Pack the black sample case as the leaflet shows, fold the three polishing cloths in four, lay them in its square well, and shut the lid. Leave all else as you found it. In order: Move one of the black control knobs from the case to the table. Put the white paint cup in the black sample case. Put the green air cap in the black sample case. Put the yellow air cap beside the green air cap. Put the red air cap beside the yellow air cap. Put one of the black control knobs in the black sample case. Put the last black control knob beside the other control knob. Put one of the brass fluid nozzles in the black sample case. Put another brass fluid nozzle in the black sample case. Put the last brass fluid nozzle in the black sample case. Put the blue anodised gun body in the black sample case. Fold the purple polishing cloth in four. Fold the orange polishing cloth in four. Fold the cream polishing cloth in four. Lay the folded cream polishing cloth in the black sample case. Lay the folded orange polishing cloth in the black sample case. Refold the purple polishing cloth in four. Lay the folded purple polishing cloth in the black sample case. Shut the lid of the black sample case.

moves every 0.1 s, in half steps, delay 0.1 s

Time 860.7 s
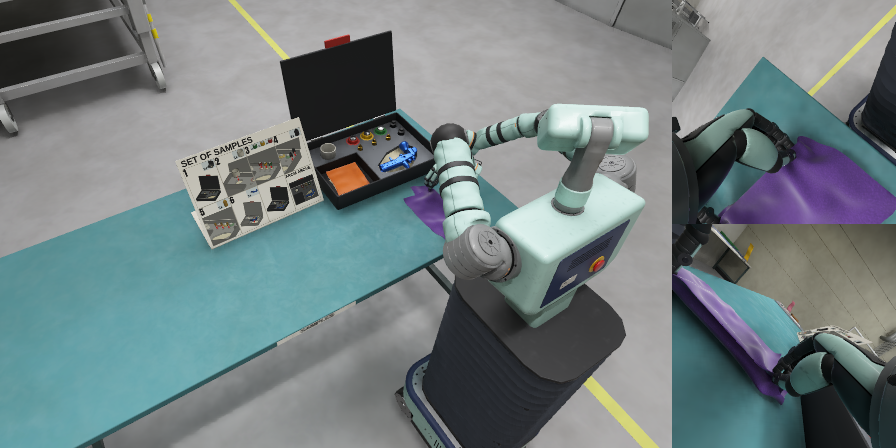C548 R583787552464591478422458453000t513537602i518546604m504545604e660711539 L605787515469593481420464452000t513463602i517452604m504452604e569680479

R501498497
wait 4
R497496497 L499496496
R496496495 L497496497
hold
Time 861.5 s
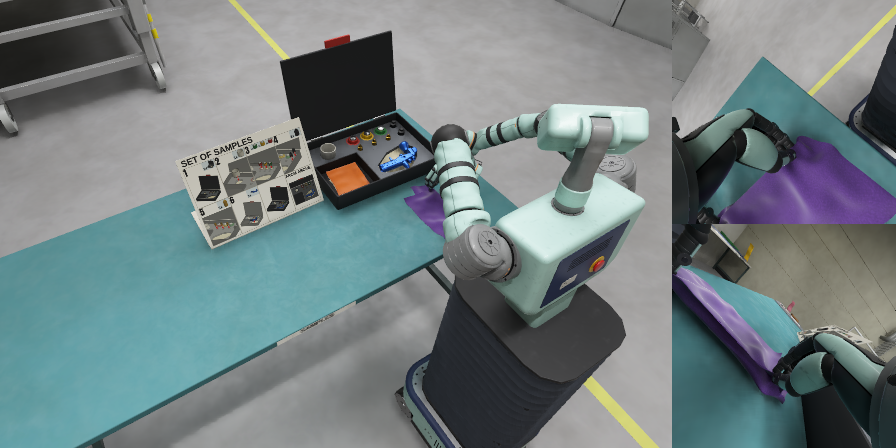C548 R583787552464591478422458453000t513537602i518546604m504545604e660712539 L605787515469593481420464452000t513463602i517452604m504452604e569681479

hold
R501496497 L501498496
R509498501502504499500 L501500497501500497500
R516500505501508497500 L501502497504500494500
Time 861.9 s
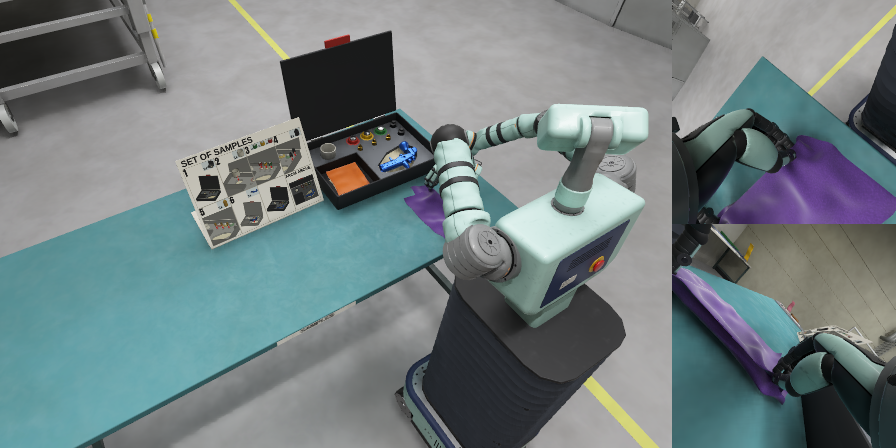C548 R583787552464591478422458453000t513537602i518546604m504545604e660712539 L605787515469593481420464452000t513463602i517452604m504452604e569681479

R518502504501508496500 L501502497506500492500
R518502504503508495500 L502502499504500492500
R516500505503508497500 L501502497504500494500
R516500503503508497500 L501500497503500495500
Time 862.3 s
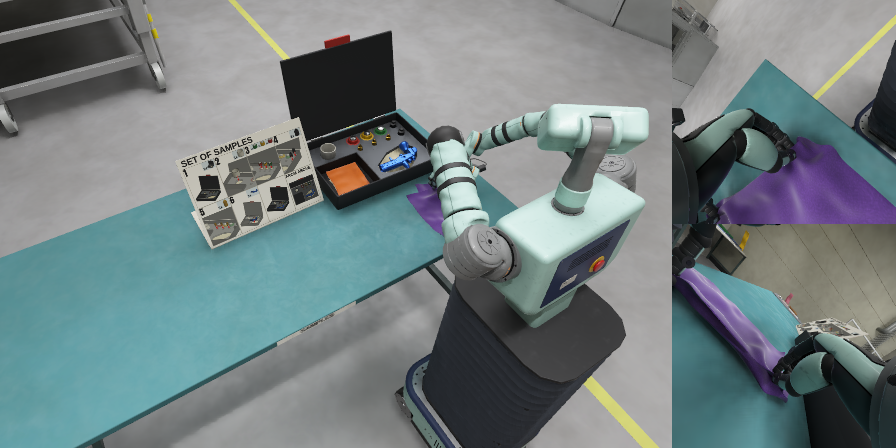C548 R587788554465592482418461458000t513537602i518546604m504545604e664710540 L606789515474595485418470451000t513463602i517452604m504452604e566682479

R513500502503508495500 L501500497503500495500
R511498501501506496500 L501500497503500497500t501489496i500509497
R508498499501502496500t501508497i499493498m500498499 L501498497503500497500t501492497i500507498m500503499
R506498500t500498500i499500500m500503500 Lt501493497
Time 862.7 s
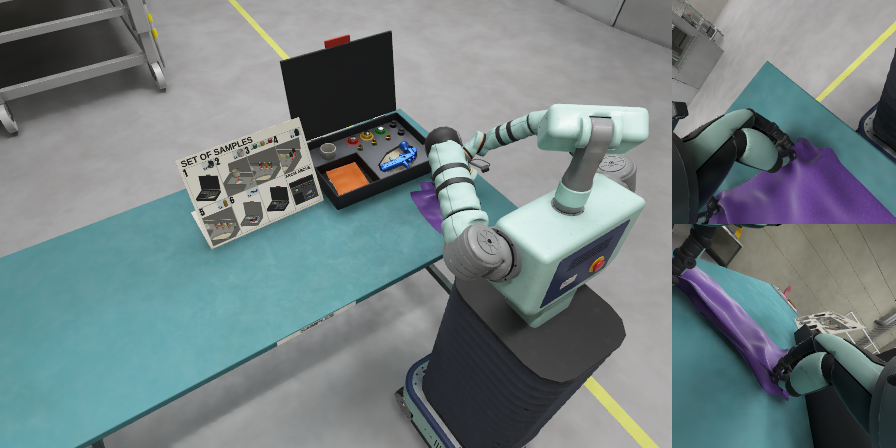C548 R590789555467593485415464462000t513537602i518546604m504545604e668709541 L606789516477596487417474450000t513463603i517452605m504452604e565683479

R503496501501500497500t499492502i500504501m500505501 L499498496501500497500t500497498i500504498m500501499
R502496499503500497500t500492502m500505501 L499498498501500497500t500503501i500499500m500499501
R504496499503500497500t500490502i501507501m500506501 L501496497501500497500t499510502i500494501m500494501
R504496501t500495500i500503500m500503500 L501496497503500497500i500495501m500496501
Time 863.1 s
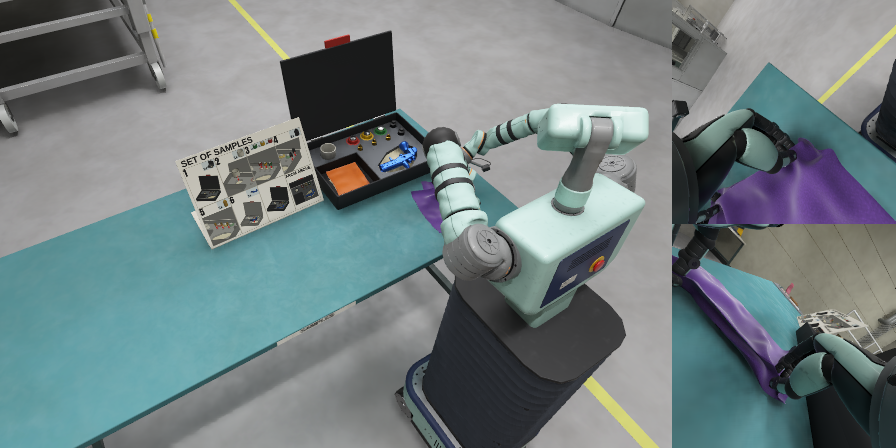C548 R591789555469594486414466461006t513531604i517549605m504549605e668708541 L606789516479597487417475450000t513464603i518453604m504452604e564683479

R506496500501500497500t500496500i500503500m500503500 L502496499t500509501i500494500m500495500
R509496501 L504496499501500497500t500504500i500498500m500498500
R511496501501500497500t500498500i500502500m500502500 L506496500t500503500i500498500m500497500
R511496503501500496500t500498500i500502500m500502500 L506496500501500497500t500502500i500498500
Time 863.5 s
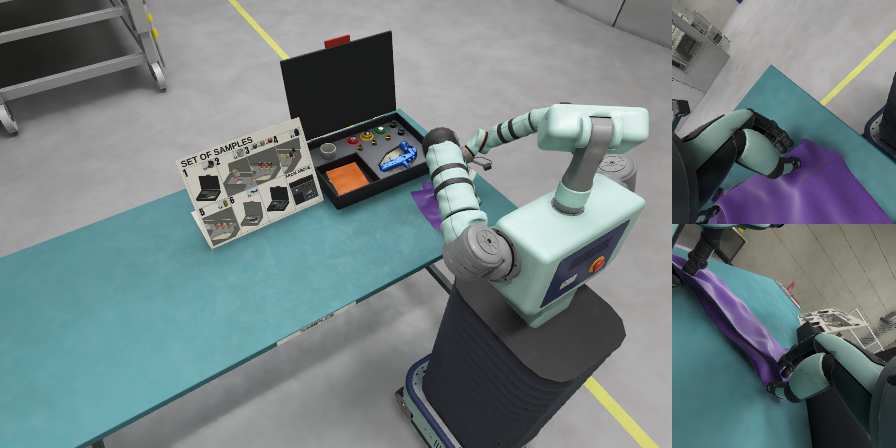C548 R593789556470595487414468461016t513525604i518554605m503554605e668707541 L607789516481598489416478450016t513475604i518446605m504446605e564683479

R509494503501500496500 L504494501503500497500t500502500
R507490502503500497500t500498500i500502500m500502500 L502492499503498497500t500502500i500498500m500499500
R503484497504502494500 L501486497503496495500
R501478496503504491500 L499478496504494492500t500502500i500499500m500498500
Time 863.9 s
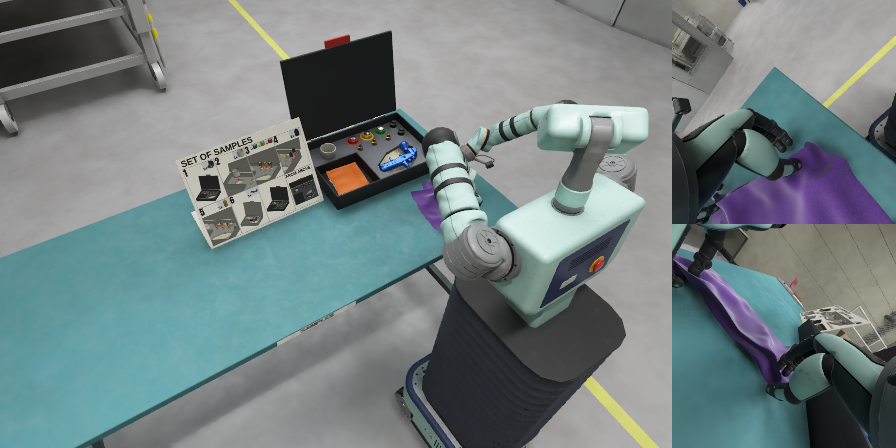C548 R595788558473596489413471461020t512523604i518556605m503556605e669705541 L608788517483598490416481448020t513477604i518444605m504444605e563683479

R498474494504504488500t500499500i500501500m500501500 L496474495506492492500i500499500
R497472492504504488500t500499500i500501500m500501500 L496474493506490492500i500499500
R497474492503504491500i500501500 L494476494504492494500t500501500i500499500
R498478494504504492500t500499500 L496480495503494495500
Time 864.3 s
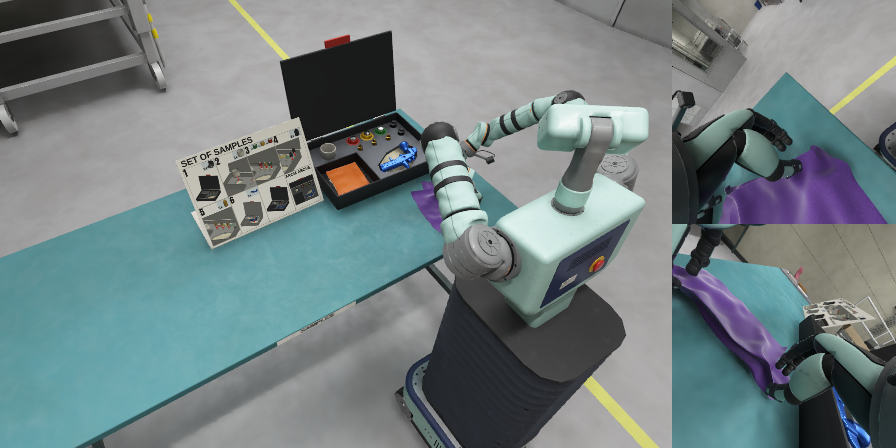C548 R595783557481598493409480463022t512522604i518557605m503557605e669697541 L608783517490599493419488443023t512478604i518443605m504443605e562678478

R499484496502502493500 L499484496503496495500
R499488496501500496500 L499488496501498497500
R497492497501500497500 L497494497500498500500
L499496498
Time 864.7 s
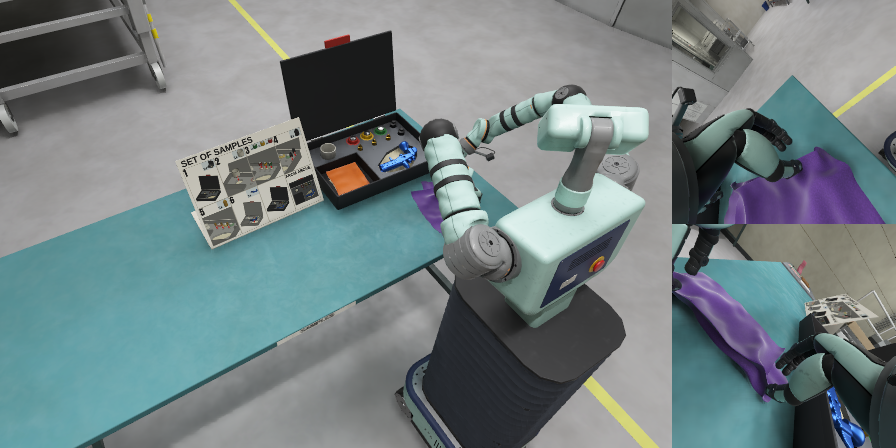C548 R595781557485599494408484464023t512521604i518557605m503557605e667692541 L607781516492600494420491440023t512479604i518443605m504443605e561675477

hold
hold
R482496489501502497500t500499500i500501500m500501500 L488498483503502497500t500501500i500499500m500499500
R463498478504504492500 L474498473504506494500
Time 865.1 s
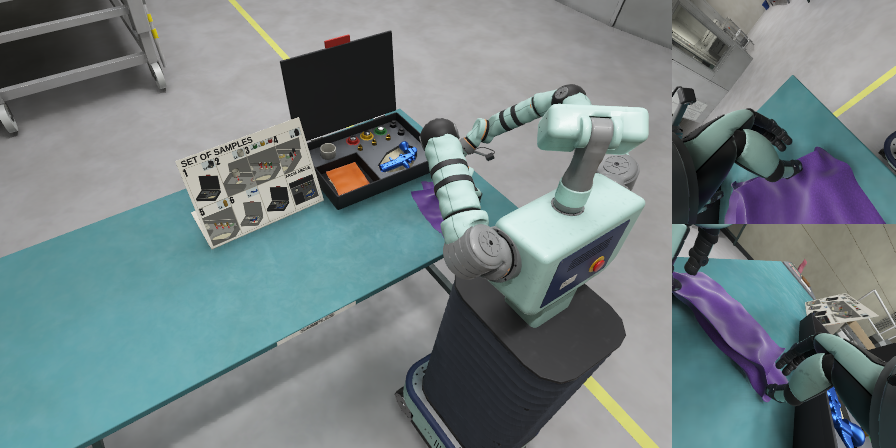C548 R595781557485599495408484464023t512521604i518557605m503557605e667692541 L607781516492600494421490440023t512479604i518443605m504443605e561675477

R454498475503504491500m500501500 L468500468504506494500
R455496477503504491500t500499500i500501500m500501500 L468500468504506492500t500501500i500499500m500499500e442514490
R457496478503506491500 L471500470504508492500e434518486
R456498477503506491500t500499500i500501500m500501500 L473500471504508494500t500502500i500499500m500499500e442516485
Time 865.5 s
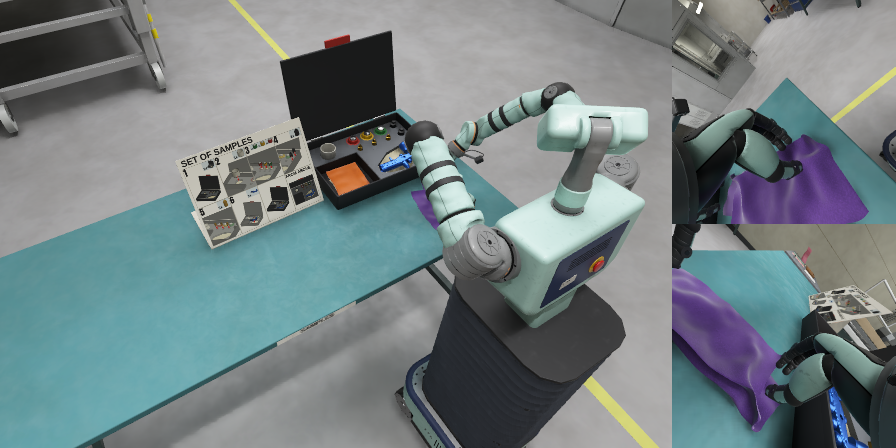C548 R586781552491600497406491467025t512520604i518558605m503558605e658689540 L601781511497600498418496443025t512479604i518442605m504442605e552675475

R461500479504504492500 L474500473503506495500e446516484
R464500480504504492500 L476502472503506495500e448520483
R472504484 L482506477e462518487
R477508489 L485510482
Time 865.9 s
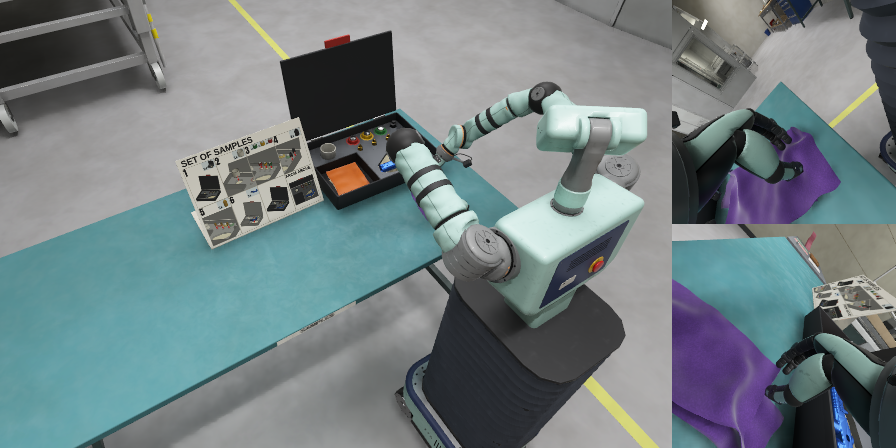C548 R577782548498600499405498470027t512520604i518559605m503559605e647687537 L596782505501600501415502448028t512481604i518441605m504441605e540678471

R486514490 L489514487
R492516494 L492516490
R494514496 L496512495
R497512497 L499512496
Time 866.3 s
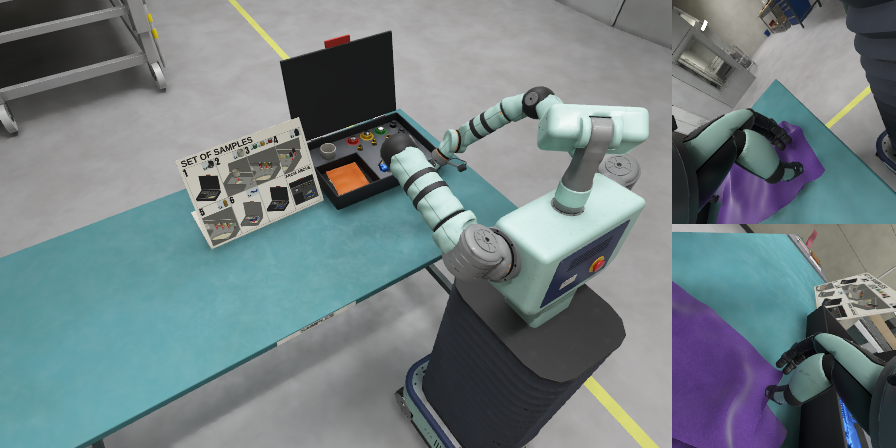C548 R573785547499600500405499470027t512520604i518559605m503559605e643690535 L593786502501600501415502448028t512481604i518441605m504441605e537681470

R499510496 L499512496
R501510496 L501510496
R501510497 L501508497
R501508497 L502506499
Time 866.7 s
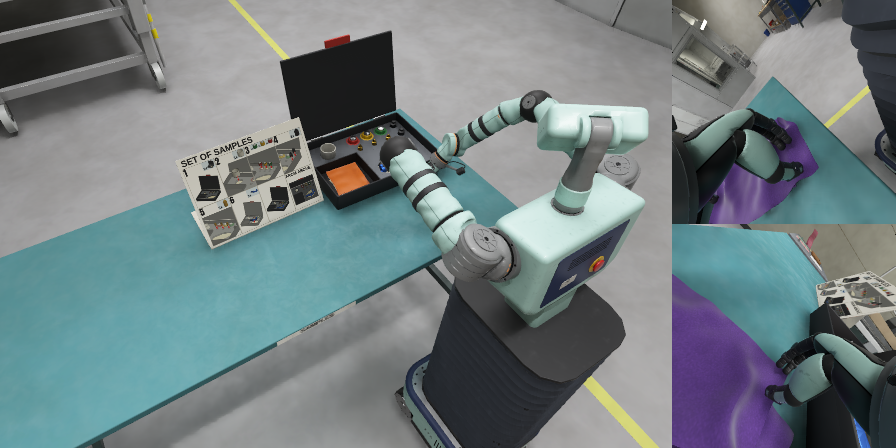C548 R573788546498600500405498470027t512520604i518559605m503559605e643693535 L593789502501600501415502448028t512481604i518441605m504441605e537684471

R501504497 L501504497
R501502497 L501502497
hold
hold
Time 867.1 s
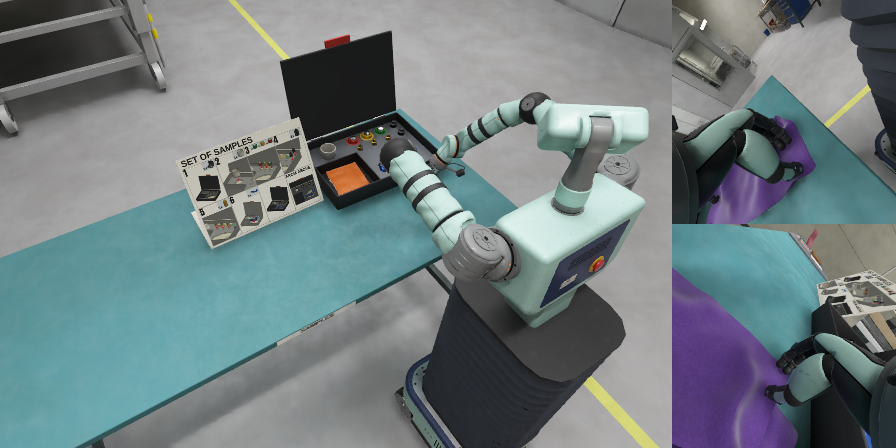C548 R573790546498600500405498470027t512520604i518559605m503559605e642695535 L593790502501600501415502448028t512481604i518441605m504441605e537685471

hold
hold
hold
R502498499
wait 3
L501498497
R501500497 L501500497
R501502497 L501502497
